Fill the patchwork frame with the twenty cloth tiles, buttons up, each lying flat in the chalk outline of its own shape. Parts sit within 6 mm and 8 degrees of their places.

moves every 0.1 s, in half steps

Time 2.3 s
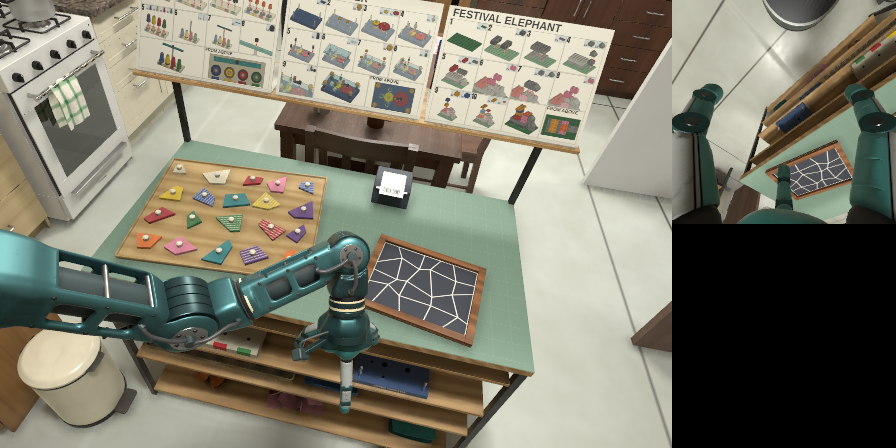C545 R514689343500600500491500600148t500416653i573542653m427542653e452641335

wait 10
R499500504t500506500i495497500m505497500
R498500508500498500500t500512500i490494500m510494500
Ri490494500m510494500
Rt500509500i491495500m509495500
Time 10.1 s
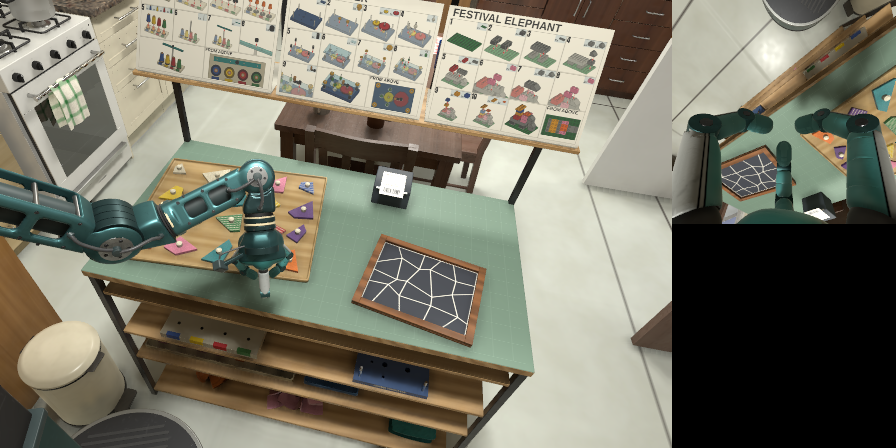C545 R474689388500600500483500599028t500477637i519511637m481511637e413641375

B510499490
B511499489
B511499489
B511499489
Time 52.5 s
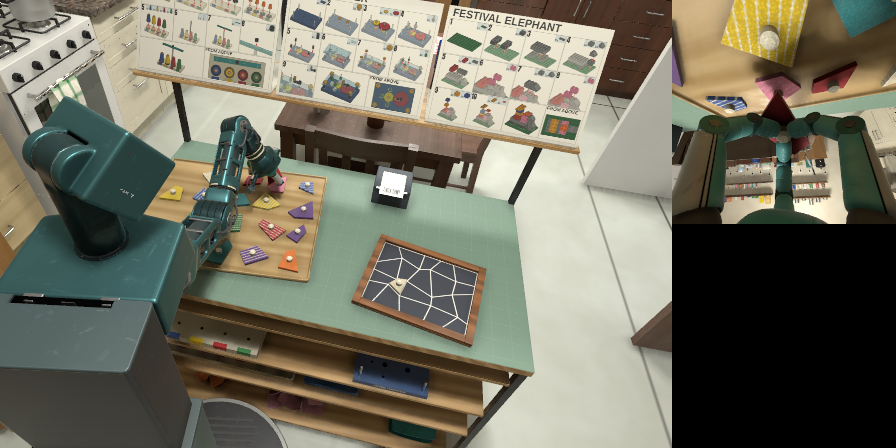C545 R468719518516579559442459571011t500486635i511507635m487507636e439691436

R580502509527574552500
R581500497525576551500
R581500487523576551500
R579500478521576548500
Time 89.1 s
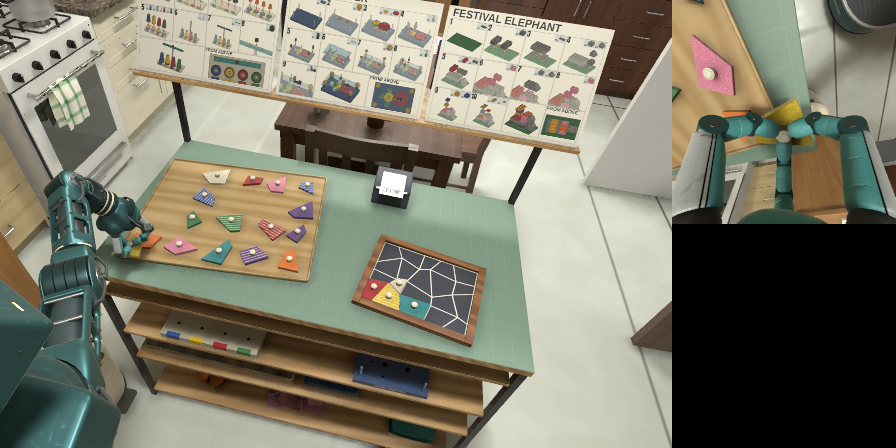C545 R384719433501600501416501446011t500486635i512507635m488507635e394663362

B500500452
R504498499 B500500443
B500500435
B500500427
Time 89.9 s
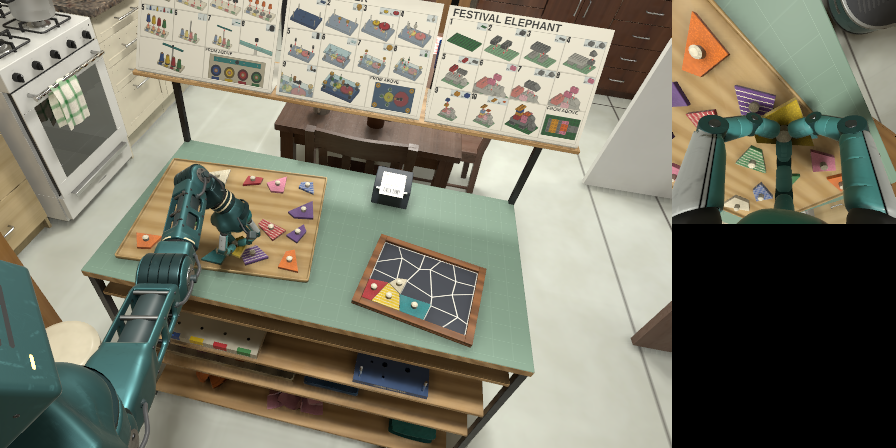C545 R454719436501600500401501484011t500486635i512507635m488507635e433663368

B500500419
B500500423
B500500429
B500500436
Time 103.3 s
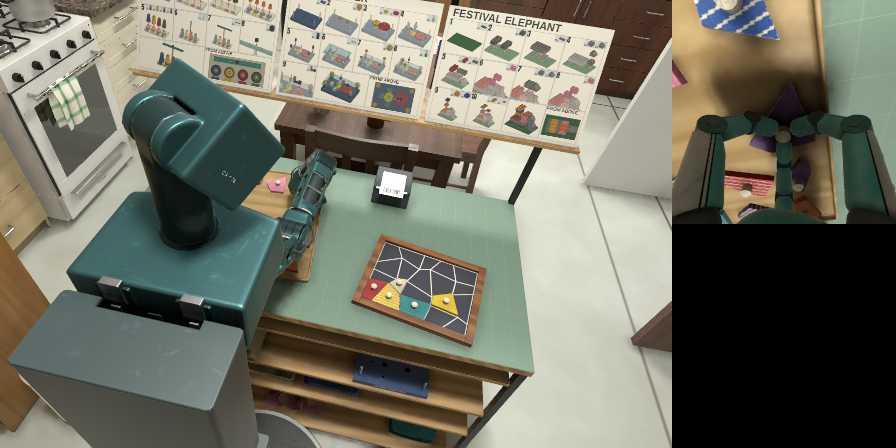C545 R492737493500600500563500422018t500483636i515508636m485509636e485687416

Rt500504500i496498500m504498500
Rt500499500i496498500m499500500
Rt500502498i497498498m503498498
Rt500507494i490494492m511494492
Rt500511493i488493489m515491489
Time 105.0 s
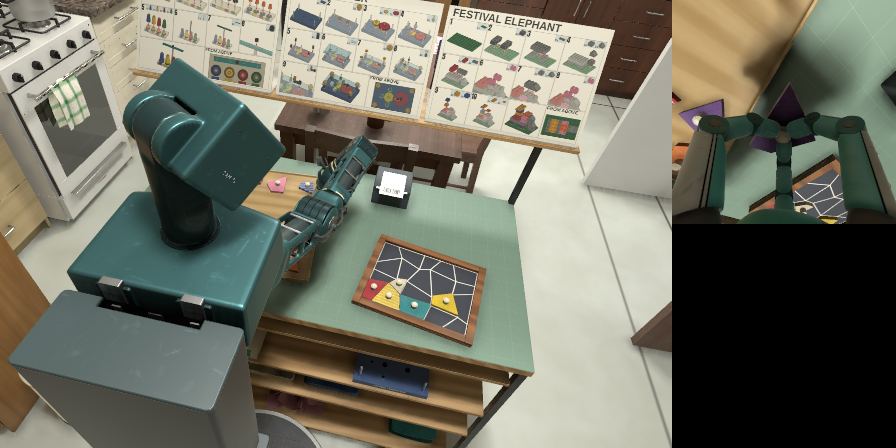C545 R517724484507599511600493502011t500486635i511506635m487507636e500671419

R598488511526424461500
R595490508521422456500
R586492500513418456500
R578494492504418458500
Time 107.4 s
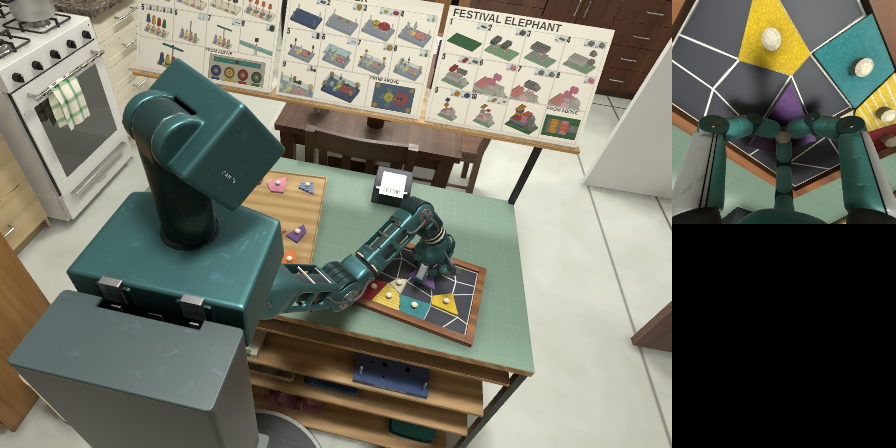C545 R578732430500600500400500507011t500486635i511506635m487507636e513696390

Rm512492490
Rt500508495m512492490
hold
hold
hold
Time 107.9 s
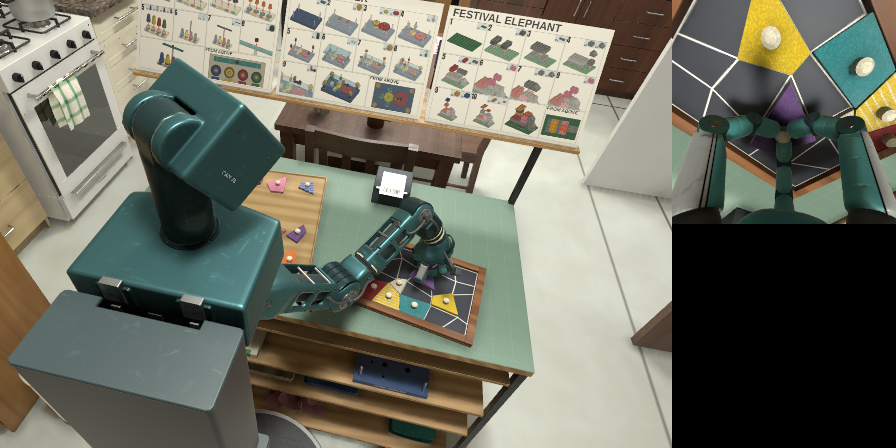C545 R578732430500600500400500507011t500486635i511506635m487507636e513696390

R499506498
R499514496m512492490
R499518496m512491490
R499516498
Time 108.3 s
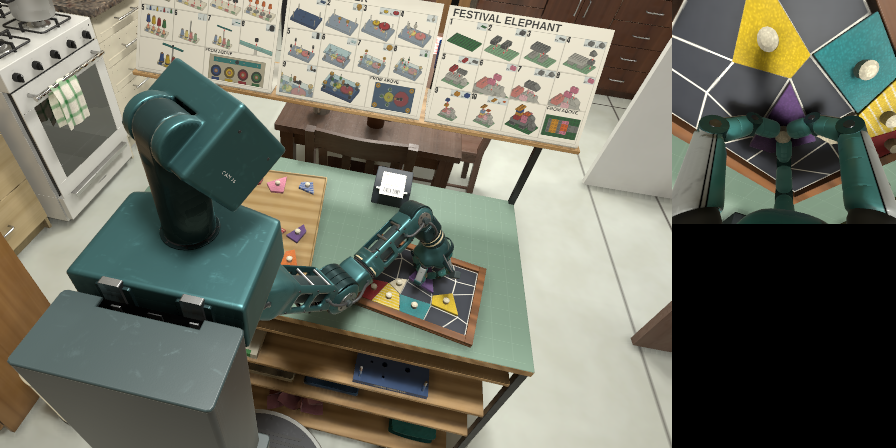C545 R578735429500600500400500507011t500486635i511506635m487507636e512697390

R500516500m512491490
R500514500t500506496i491495493m509493493
Rt500502499i497498498m504498498
R500502500t500499500i501500500m499500500
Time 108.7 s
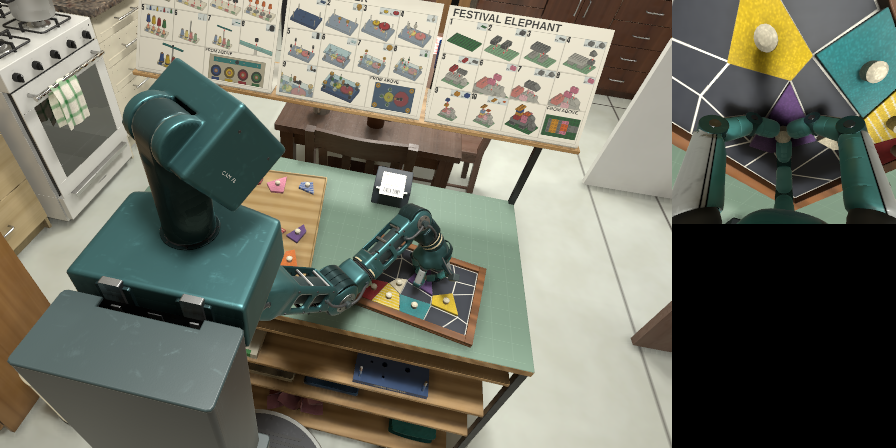C545 R578737429500600500400500507012t500486636i511506635m487507636e512697389

Rt500499500
Rt500498500i502501500m499501500
Rt500498500i502501500m498501500
Rt500497500i503502500m497502500
Rt500497500
Rt500497500
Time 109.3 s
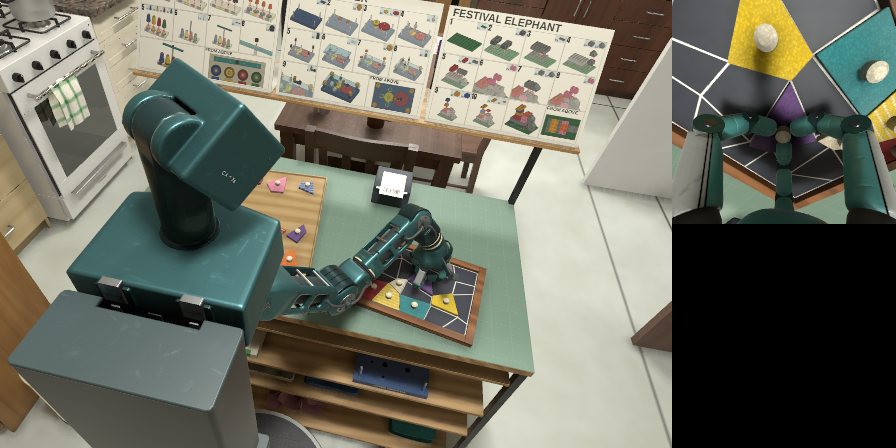C545 R578737429500600500400500507020t500481636i515509636m483510636e512697389

Rm498501500
R500498500
R500486500t500501500
R496472501t500498500i504502500m498501500
R481462502500496500500
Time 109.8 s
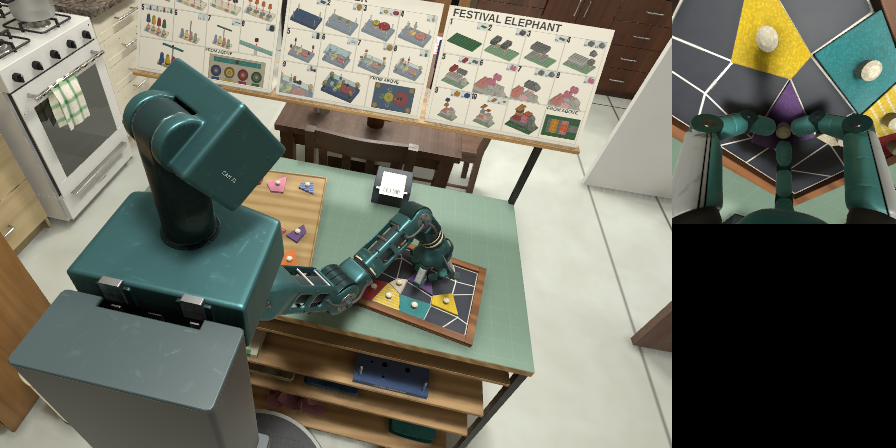C545 R578734429500600500400500507023t500480636i516509636m482510636e512697390

R460462505500490500500t500497501m498501501
R426466509500482500500i502501501
R398470514500474500500
R376476518500468502500
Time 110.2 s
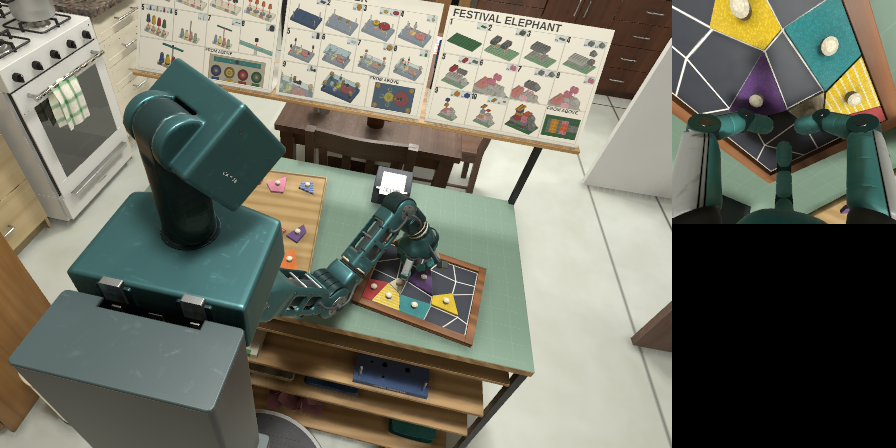C545 R564727431501600500400501496029t500477637i519511636m480511636e505702389

R364482519500466502500
R359492520498466501500
R359498520498464501500
R360500524500464502500
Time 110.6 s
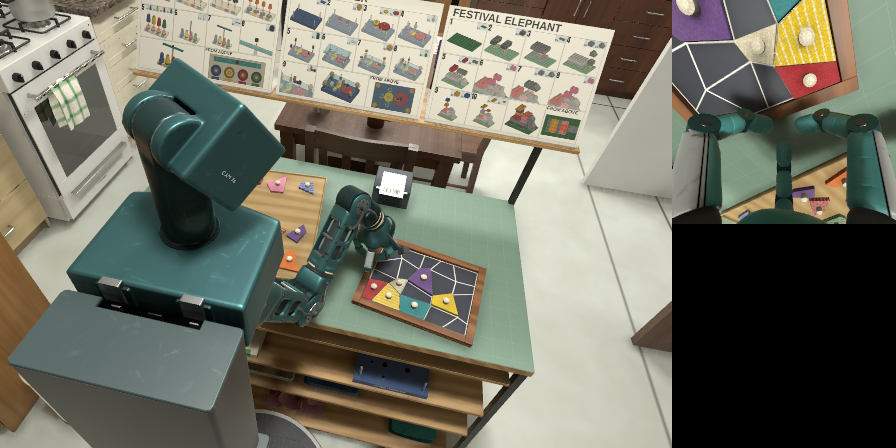C545 R536725435501600500404501472029t500477637i519511637m480511637e491710388

R361502532500464502500
R364502543500464502500
R367502550500466502500
R367500550500466502500
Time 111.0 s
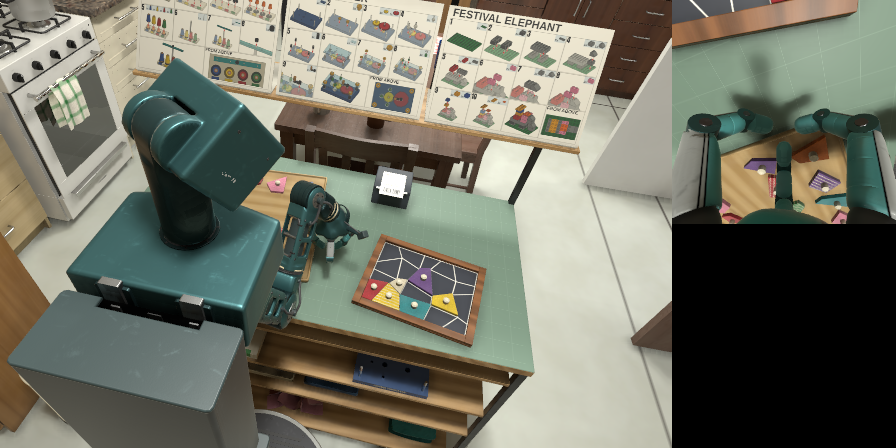C545 R508725443501600500414501449029t500477637i519511637m480511637e477713389

R366500546500466502500
R364500537500468502500
R362500526500468502500
R360500516500468502500
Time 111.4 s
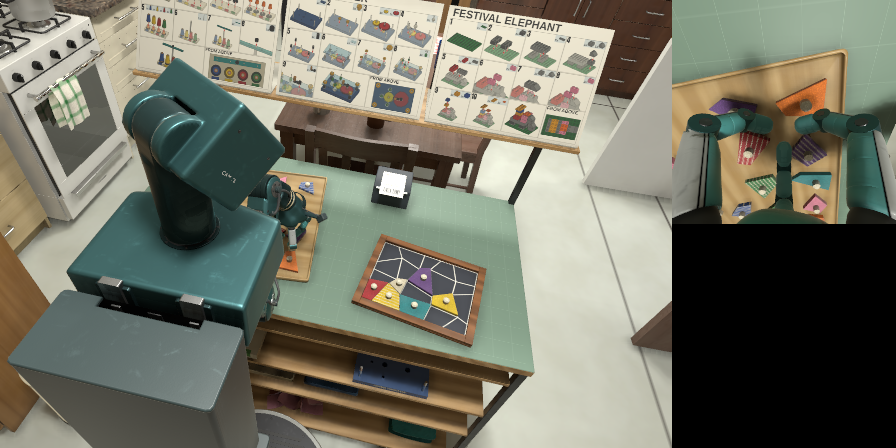C545 R480725451501600500429501430029t500477637i519511637m480511637e465713391

R358500507500468502500
R359500497500468502500
R359500489501466502500
R362502483501464502500
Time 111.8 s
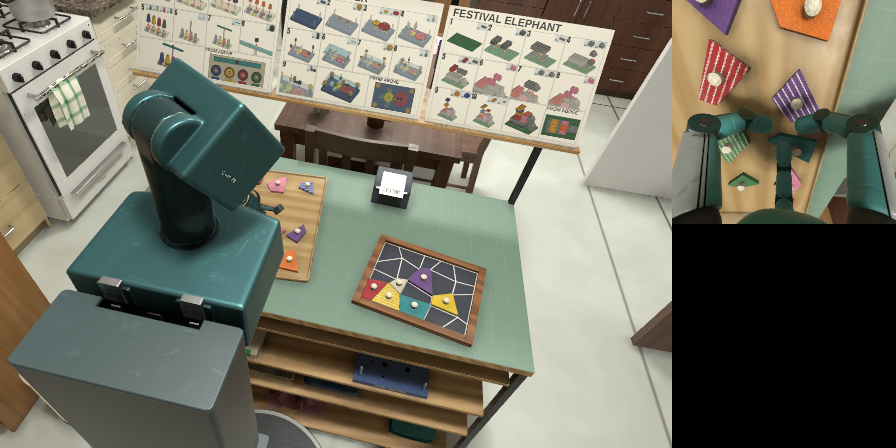C545 R454725451501600500444500417029t500477637i519511637m480511637e453713390

R362504485500464502500
R361510495500464502500
R363514506500464502500
R380520512500470502500
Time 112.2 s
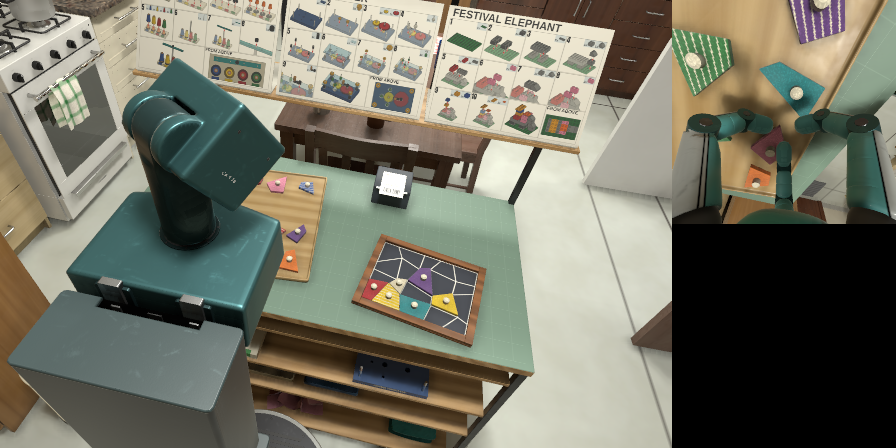C545 R422727449501600500471500404029t500477637i519511637m480511637e442711388

R402520513500476502500
R436522509500484502500
R464520506501490502500
R485514503
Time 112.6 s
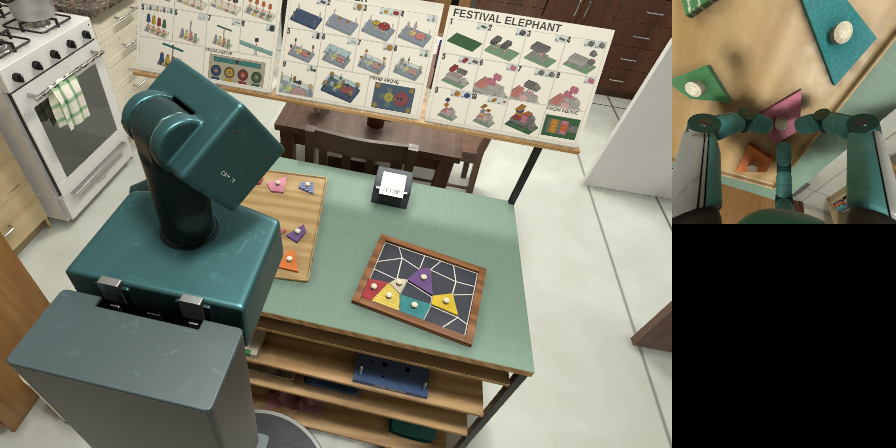C545 R407731451501600500483500401029t500477637i519511637m480511637e436709388

hold
hold
hold
hold
R500516500
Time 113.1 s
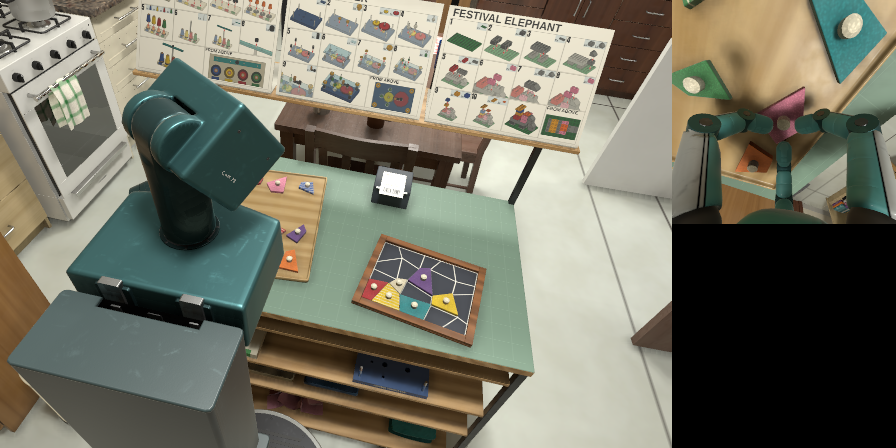C545 R406732451500600500484500401029t500477637i519511637m480511637e436709388

R500530500
R500530500
R500520500t500504500i498499500m503499500
Rt500506500i496497500m504497500
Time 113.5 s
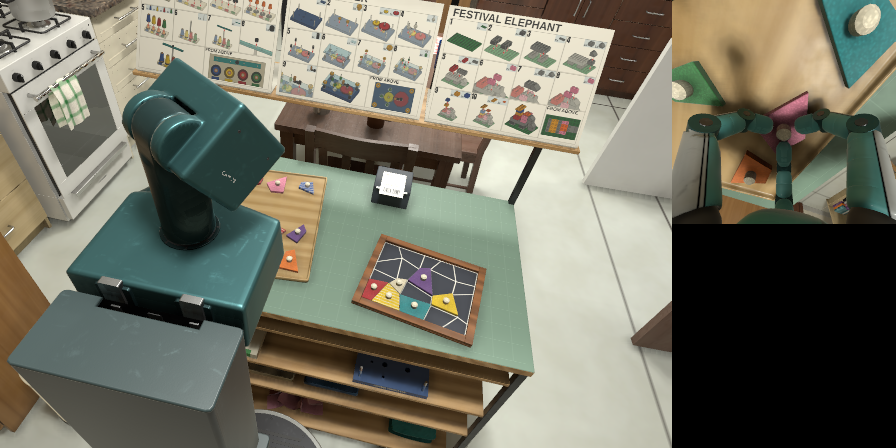C545 R406737451500600500484500401028t500478637i519511637m480511637e437711386

R502504499
Rt500504500i496497500m504497500
Rt500504500i496497500m504497500
Ri496498500m504498500
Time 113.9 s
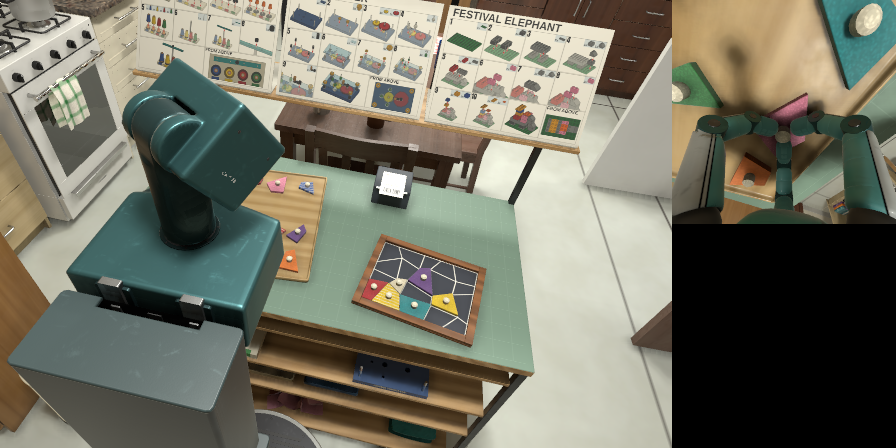C545 R407737451500600500484500401018t500484637i515509636m485509637e437711386

Rt500499500i496497500m500500499
R500502500i496497500m499500500
Rt500503498i496498497m505497497
Rt500510494i490494492m512493492
Rt500514491i485491486m518490486
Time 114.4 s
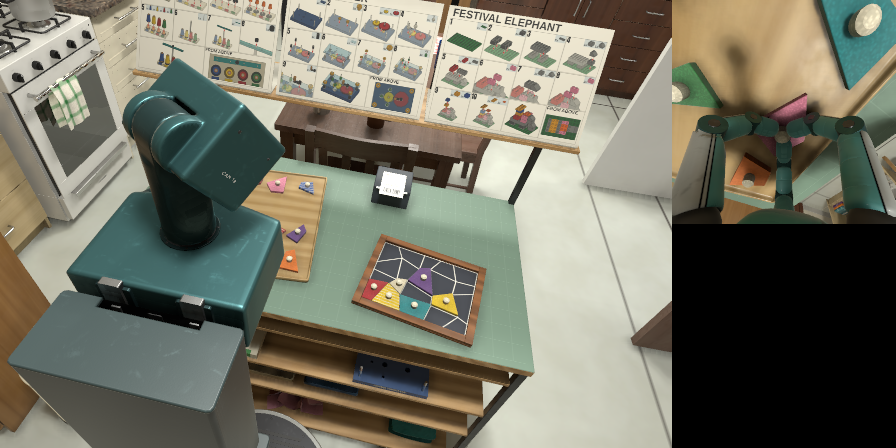C545 R407737451500600500484500401013t500484636i511506636m486508636e437711386

Rt500510494i488493490m514492490
R500496500
R500480500
R502462499500504500500t500509494
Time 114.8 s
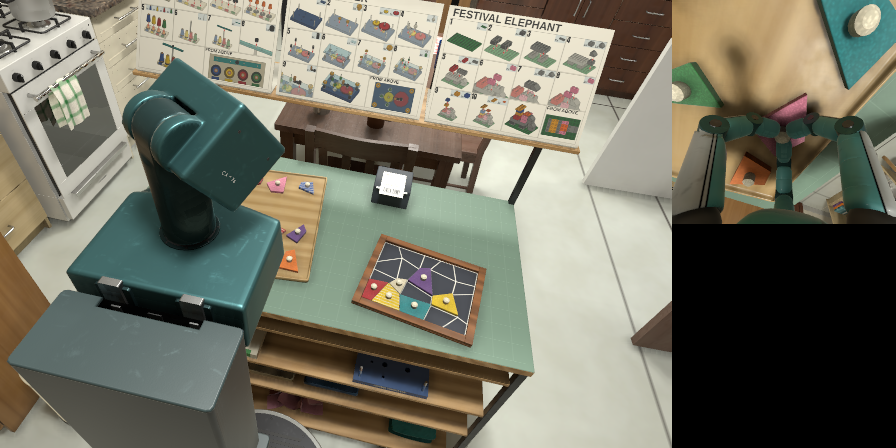C545 R407737451500600500484500401011t500486636i510506635m487508636e437711386

R522458495500522500500
R547464491502546500500
R573468495506570501500
R587468505512582503500t500511493i487493489m516491488
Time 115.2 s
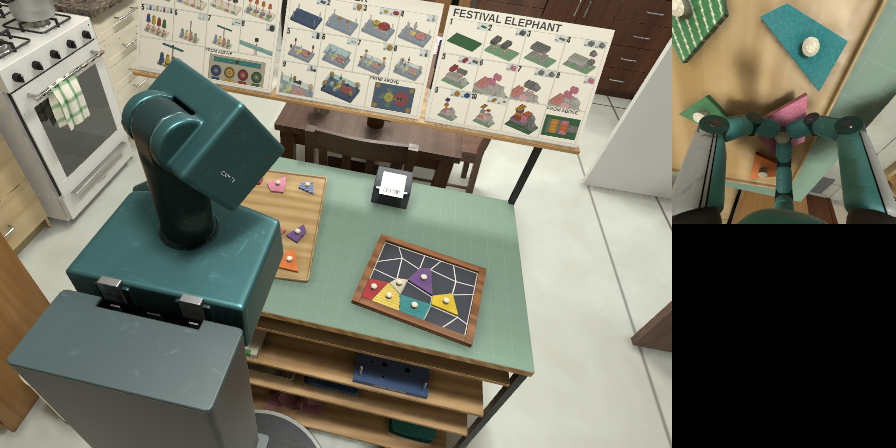C545 R415728450499600502456502410011t500486636i510506635m487508636e437710388

R600466530522586503500t500512492i485492488m517491487
R607464552532582504500t500513491i484491486m519490485
R614468565535576500500
R620474566533572500500
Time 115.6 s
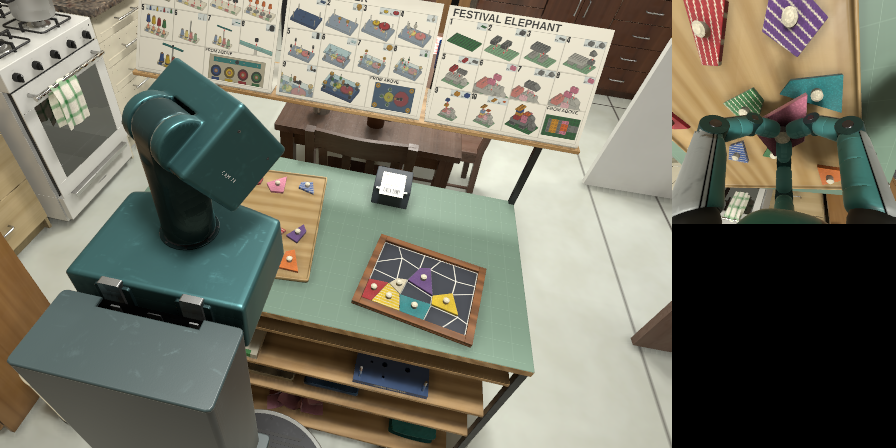C545 R433722457501598519417512445011t500486636i510506635m487508636e443709392

R622480564528570503500
R624484567525568506500
R623492571524564510500
R620498574525562514500
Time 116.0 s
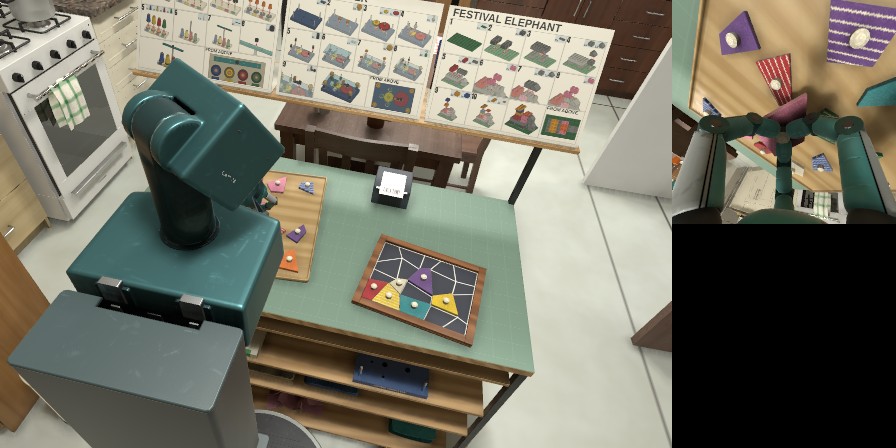C545 R459718471511593534401515493011t500486636i510506635m487508636e451705401

R618502574526564521500
R618506576526564527500
R618510572529566534500
R620512564527570540500
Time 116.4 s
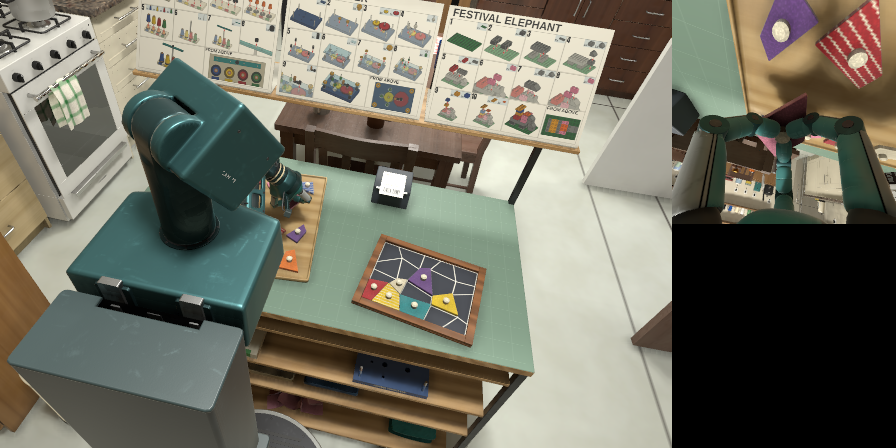C545 R483719487515588545408496539011t500486636i510506635m487508636e463697411

R624508550527574541500m519490485
R625504534525578543500m519490484
R624502515523580542500m519490484
R624500499521582542500m519490484
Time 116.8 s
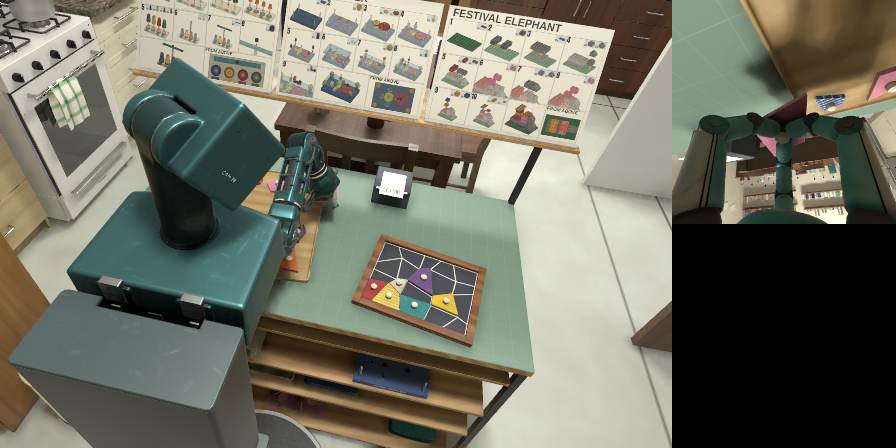C545 R512721497517583553453460579011t500486636i510506635m487508636e480685419

R624500481519582540500m519490484
R623500466519582540500m519490484
R620500455520582536500m520490484
R616498448523584534500m520491484
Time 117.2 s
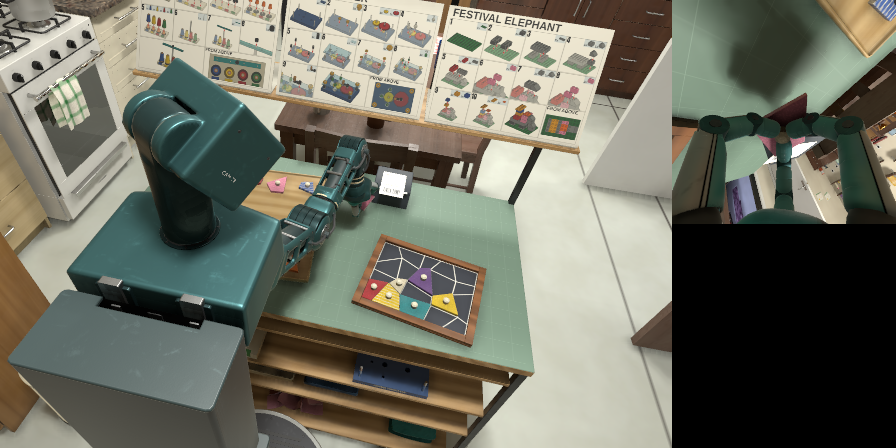C545 R538721491525582552516444581011t500486636i510506635m487508636e498677417

R609498442527584533500m520491484
R600498436529582532500m520491484
R589498429529580532500m520491484
R578496424529582534500m520491484
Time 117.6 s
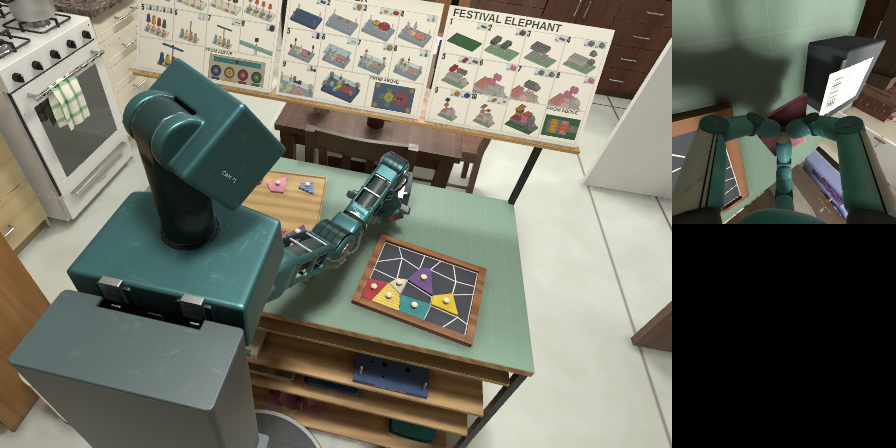C545 R557720480536579550563440550011t500486636i510506635m487508636e510681407

R563498418528580538500m520491484
R550500413525580541500m520491484
R538500404522578544500m520491484
R531500398519576548500m520491484
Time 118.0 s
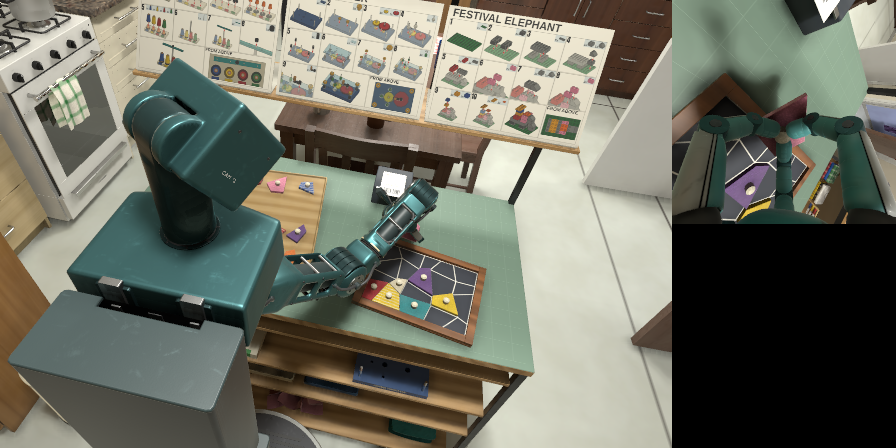C545 R570720460540582541592462487011t500486636i510506635m487508636e516690394

R525502389514576551500m520491484
R521504380508576551500m520491484
R520508373500576549500i484492487m520491484
R522512367493574546500i484492487m520491484
